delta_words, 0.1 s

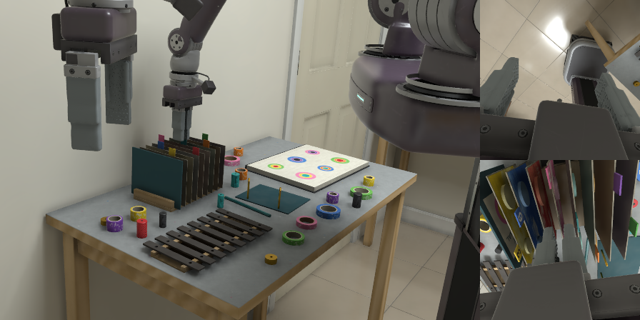R -122 360 1230, -1 100 -3, 54 3 84, 11. L -138 154 547, 0 100 0, 8 0 100, 94. Base. Camera 515, 2 32 95, 100 -6 0

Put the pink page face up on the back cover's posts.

R down 20 tipaway 0 L right 0 B500500500
